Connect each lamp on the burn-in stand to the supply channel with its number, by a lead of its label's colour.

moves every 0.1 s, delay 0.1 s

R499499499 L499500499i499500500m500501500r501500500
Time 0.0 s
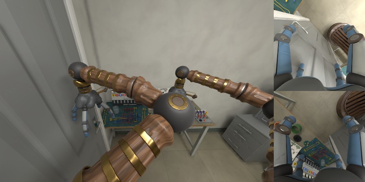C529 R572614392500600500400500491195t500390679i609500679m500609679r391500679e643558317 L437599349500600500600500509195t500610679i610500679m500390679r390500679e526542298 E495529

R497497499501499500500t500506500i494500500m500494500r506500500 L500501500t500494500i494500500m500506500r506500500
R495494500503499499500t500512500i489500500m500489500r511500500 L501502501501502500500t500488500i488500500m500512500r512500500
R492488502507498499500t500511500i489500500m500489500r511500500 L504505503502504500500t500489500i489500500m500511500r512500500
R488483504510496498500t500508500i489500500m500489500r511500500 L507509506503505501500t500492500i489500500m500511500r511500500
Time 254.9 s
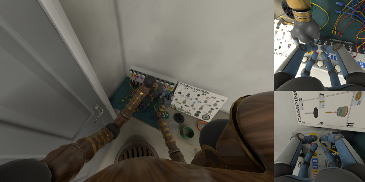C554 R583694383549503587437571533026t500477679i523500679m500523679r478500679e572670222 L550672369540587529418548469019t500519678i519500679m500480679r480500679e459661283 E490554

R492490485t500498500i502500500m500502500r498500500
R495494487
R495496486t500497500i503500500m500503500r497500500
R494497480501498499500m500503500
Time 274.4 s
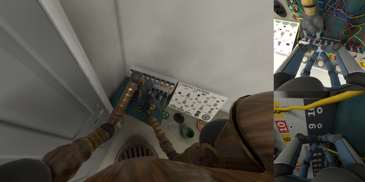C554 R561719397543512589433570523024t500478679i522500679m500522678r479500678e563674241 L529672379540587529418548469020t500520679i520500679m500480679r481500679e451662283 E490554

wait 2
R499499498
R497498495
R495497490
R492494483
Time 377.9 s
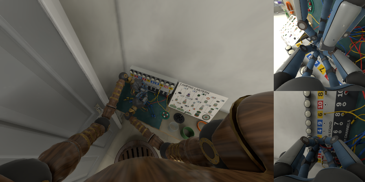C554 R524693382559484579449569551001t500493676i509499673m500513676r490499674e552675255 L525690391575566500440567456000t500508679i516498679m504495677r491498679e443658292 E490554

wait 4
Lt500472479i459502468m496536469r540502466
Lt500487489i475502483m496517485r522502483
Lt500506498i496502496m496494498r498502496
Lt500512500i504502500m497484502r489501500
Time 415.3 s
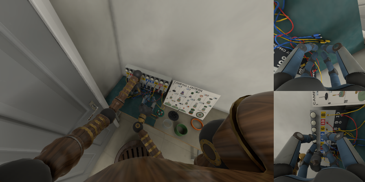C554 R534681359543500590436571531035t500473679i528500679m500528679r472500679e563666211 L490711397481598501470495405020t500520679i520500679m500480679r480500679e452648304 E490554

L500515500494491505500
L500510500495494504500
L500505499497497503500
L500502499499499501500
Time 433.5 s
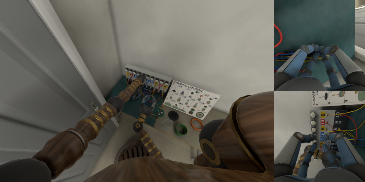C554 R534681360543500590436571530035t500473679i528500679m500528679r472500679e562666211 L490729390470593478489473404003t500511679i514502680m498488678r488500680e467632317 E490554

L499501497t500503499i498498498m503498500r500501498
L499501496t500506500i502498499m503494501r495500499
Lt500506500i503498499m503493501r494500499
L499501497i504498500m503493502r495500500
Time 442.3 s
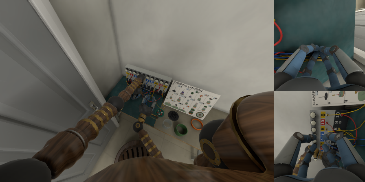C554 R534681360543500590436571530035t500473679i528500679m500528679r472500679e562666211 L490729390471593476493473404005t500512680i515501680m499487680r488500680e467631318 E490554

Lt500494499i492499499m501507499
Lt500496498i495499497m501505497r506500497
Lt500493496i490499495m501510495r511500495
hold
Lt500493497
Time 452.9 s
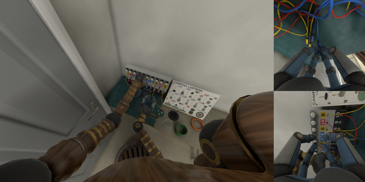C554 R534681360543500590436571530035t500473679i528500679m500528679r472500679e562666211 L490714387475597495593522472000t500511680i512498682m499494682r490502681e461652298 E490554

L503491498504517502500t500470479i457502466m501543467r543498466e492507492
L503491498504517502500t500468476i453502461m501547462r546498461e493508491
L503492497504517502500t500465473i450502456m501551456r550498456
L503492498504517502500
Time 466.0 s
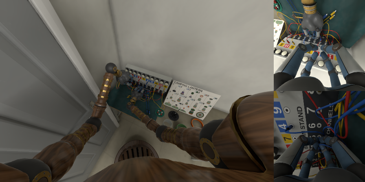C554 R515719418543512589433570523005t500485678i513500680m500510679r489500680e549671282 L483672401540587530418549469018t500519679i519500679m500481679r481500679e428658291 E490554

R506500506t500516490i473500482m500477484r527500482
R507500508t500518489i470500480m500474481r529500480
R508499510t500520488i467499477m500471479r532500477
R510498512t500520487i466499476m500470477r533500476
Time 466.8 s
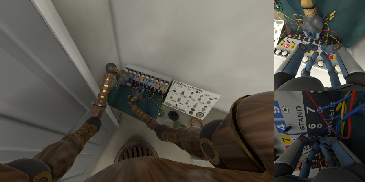C554 R516719421543512590433570522004t500486678i513501679m499510678r490501679e549671284 L483671402540586530418549469018t500519679i519500679m500481679r481500679e429658292 E490554

R513500513t500531477i452499457m500455459r547499457
R513500513r547499457
Ri452496457m500455459
Rr546499458
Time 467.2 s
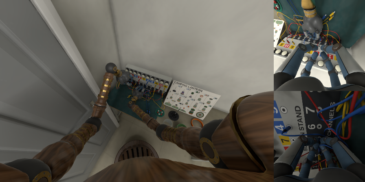C554 R517719422542512590433571522003t500487677i512504679m500510678r491501678e549671284 L483672402540586530418549469018t500519679i519500679m500481679r481500679e429657292 E490554

hold
hold
hold
R506499505
R501499500
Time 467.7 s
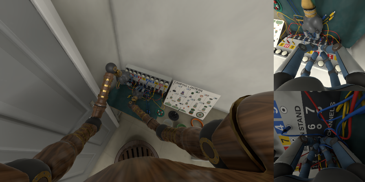C554 R517719422542512590433571522003t500487677i512504679m500510678r491501678e550671284 L483671402540586530418549469018t500519679i519500679m500481679r481500679e429658292 E490554

R500499499
R501499498t500530477i452496458m500456460r546499459
Rt500522484i463496471m500467473r534499472
Rt500505495i488496490m500491491r509499491
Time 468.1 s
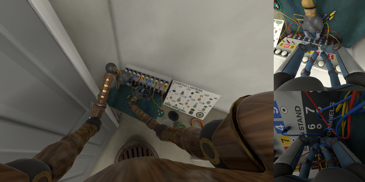C554 R516719420543512590433570523004t500487677i512504679m500510678r491501678e548671283 L483672401540587530418549469018t500519679i519500679m500481679r481500679e428658291 E490554

Rt500492501i508496499m500510500r489499500
Rt500491502i511496500m500513501r486500501
Rt500491503i512495501m500514503r486500502
Rt500496502i510496502m499512503r493500502
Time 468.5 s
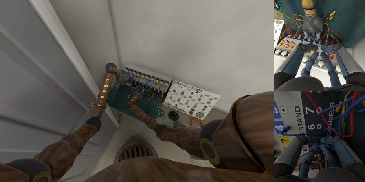C554 R516719420543512589433570523016t500480678i517502677m500516677r483500677e549671283 L483672401540587530418549469018t500519679i519500679m500481679r481500679e428658291 E490554

Rt500499500i507497501m499509502r499500501
Rt500501499i505498501
L500500499500498500500
R500499499t500501500i502499502m499503502 L500501498499495500500
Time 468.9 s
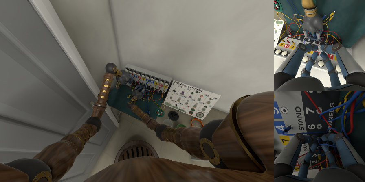C554 R516719420543512589433570523029t500477679i525499678m501526678r477500679e549671283 L483672401540587530418549469018t500519679i519500679m500481679r481500679e428658291 E490554

R498498495m499502502 L499502497499492500500
R496497490i500499501m498501501 L498503497499489499500
R493494483m498500501 L498504497498486499500
R490490479i499500500m499499500 L498505497498483499500
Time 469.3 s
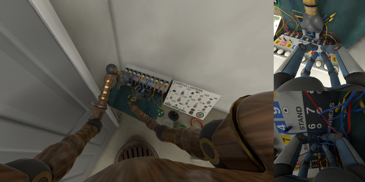C554 R515719418543512589433570523030t500478679i526499680m500527680r477500679e549671282 L482673401537587533423549459018t500519679i519500679m500481679r481500679e429659289 E490554

R491490481i499501500m500497500 L497505497498482499500
R493491484t500498500m501498499r499500500 L497506497498482498500
R495491488m501498499 L498505497499482498500
R497490489501500500500t500498500i500501499m501500499r498500500 L498506497498483499500
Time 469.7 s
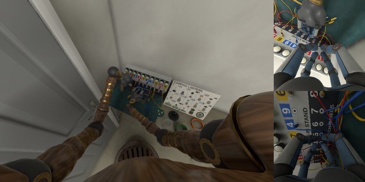C554 R511715411543512589432570523028t500477679i525499680m499525680r477500679e549673275 L481675401530587539438549438018t500519679i519500679m500481679r481500679e432662285 E490554

R496485485503500499500r498500500 L498506497498483499500
R495479480t500498500i502500500m500503500r497500500 L498505497498482499500
R493474473503500498500i502500500m500502500 L498505497498482499500
R491469468504500498500t500497500i503500500m500503500r497500500 L498505497498483499500
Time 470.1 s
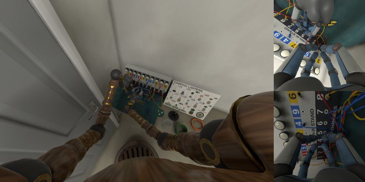C554 R509709404543510590433570524031t500475679i525500679m500525679r475500679e550674269 L479678400521588543458548422018t500519679i519500679m500481679r481500679e435664281 E490554

R490468466505501498500t500498500i502500500 L497506497498483499500
R492468466505501498500r499500500 L497505498498482499500
R497471466504500498500 L498505498498482498500
R504474467504500498500 L498505498498482498500
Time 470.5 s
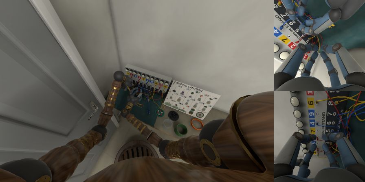C554 R506695390543505590435571528036t500472679i528500679m500528679r472500679e552675258 L478681399511589544482545413018t500519679i519500679m500481679r481500679e438664281 E490554

R513478468 L498506497498483499500
R521483469 L498505497498483499500
R529487469502501499500 L498505497498482499500
R533491471e509492453 L498505498498482499500
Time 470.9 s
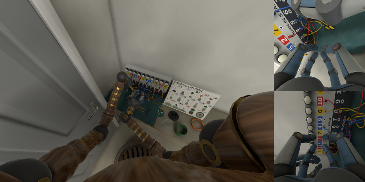C554 R511685376543502590436571529036t500472679i528500679m500528679r472500679e556674241 L476684399501590543508542410018t500519679i519500679m500481679r481500679e441664281 E490554

R531493475 L498505498498483499500
R526494479 L498505498498483499500
R518496485 L497506498498482498500
R512498490 L497506498498482498500
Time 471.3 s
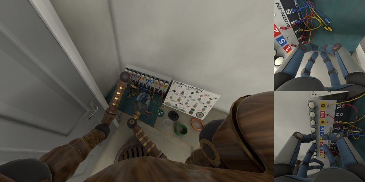C554 R524682366543501590436571530036t500472679i528500679m500528679r472500679e560670222 L475686398492592539533539414018t500519679i519500679m500481679r481500679e443663283 E490554

R506499495 L497505498498483499500
L497505498498483499500
R500499499 L497505498498482499500
L497505498498483499500
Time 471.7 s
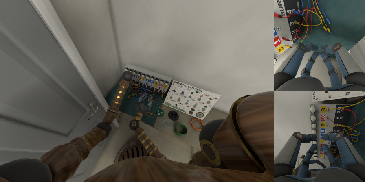C554 R527681363543500590436571531036t500472679i528500679m500528679r472500679e561669219 L473689397484593532556536425018t500519679i519500679m500481679r481500679e445662286 E490554

L497507498497483499500
L498510498497483499500
L498516499495484500500
L499523500493486502500
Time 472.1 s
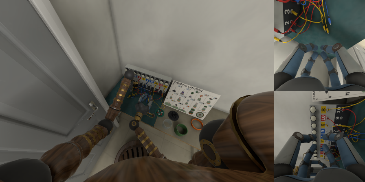C554 R527681363544500590437571531036t500472679i528500679m500528679r472500679e561669219 L472693397478595523575532442018t500519679i519500679m500481679r481500679e448659289 E490554

L500530500491487503500
L500535500490488503500
L500533500490490503500
L500528500491491503500
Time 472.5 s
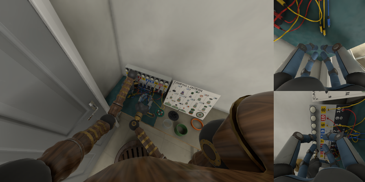C554 R527681363544500590437571531036t500472679i528500679m500528679r472500679e561669219 L471707396471596505584528454018t500519679i519500679m500481679r481500679e453654297 E490554

L500520500494494502500
L500513499497496501500
L500506499
hold
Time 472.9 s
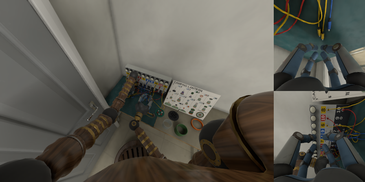C554 R527681363544500590436571531036t500472679i528500679m500528679r472500679e561669218 L471717396467594491588527461018t500519679i519500679m500481679r481500679e456647305 E490554

hold
hold
hold
hold
L499505498498499500500
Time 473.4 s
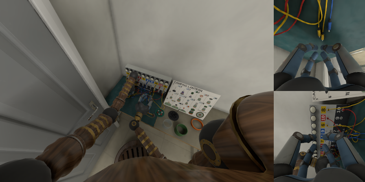C554 R527681363544500590437571531036t500472679i528500679m500528679r472500679e561669218 L471717396468594492588527461018t500519679i519500679m500481679r481500679e457647305 E490554

L499511498497499501500
L501516497496499501500
L502519495496498501500
L504517494
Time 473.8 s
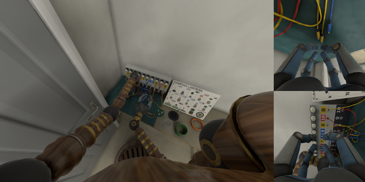C554 R527681363544500590437571531036t500472679i528500679m500528679r472500679e561669218 L471722396467593487588526461018t500519679i519500679m500481679r481500679e458644308 E490554

L506513495
L503508496
L500505497
L499503498500500500500i501501501
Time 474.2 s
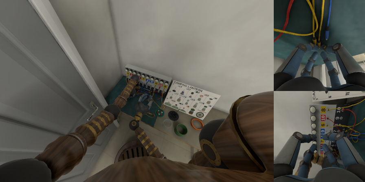C554 R527681363544500590436571531036t500472679i528500679m500528679r472500679e561669218 L473728394466593485589526461018t500519679i519499678m500481679r481500679e460643309 E490554

hold
Li504502502
Lt500497500i501502502m500502500r503500500
L500499499t500495500i498501501m500504500r505500500
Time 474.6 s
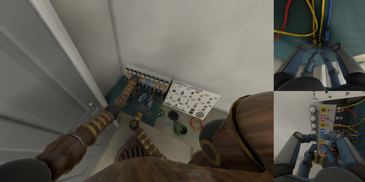C554 R527681363544500590437571531036t500472679i528500679m500528679r472500679e561669218 L473729394466593485589526462018t500519679i516499677m500481679r481500679e461643309 E490554

Lt500495500m500505500r505500500
Lt500495500i496501501m500505500r506500500
Lt500494499i496502500m500505500r506500499
Lt500494499i495502500m500505500r506500499
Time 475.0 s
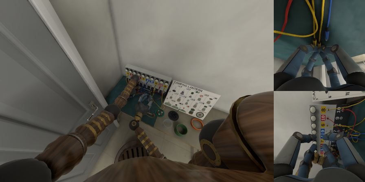C554 R527681363544500590436571531036t500472679i528500679m500528679r472500679e561669218 L473729394466593485589526461010t500515680i515498679m500485679r486500679e461642309 E490554

Lt500493499i493502499m500506500r506500499
Lt500492499m500507499
Lt500495498i495503498m500504498r504500498
Lt500482490i476503486m500523486r523500486
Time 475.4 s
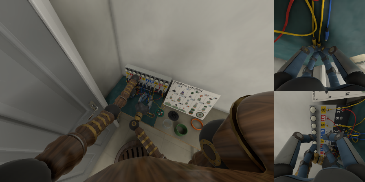C554 R527681363544500590436571531036t500472679i528500679m500528679r472500679e561669219 L473729394466593485589526461005t500512682i514497681m500488681r489500681e461642309 E490554

Lt500470480i460503471m500539471r539500471
Lt500463472i450503457m500548458r548500458
Lt500465473m500547459
hold
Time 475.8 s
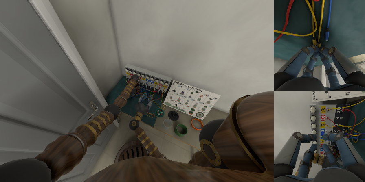C554 R527681363544500590436571531036t500472679i528500679m500528679r472500679e561669218 L473729394466593485589526461000t500509680i512497681m500490680r491500679e461642309 E490554

hold
L497497499501500500500
L496493500502500499500
L496488501503501499500t500470479i457504466m500541467r541500467
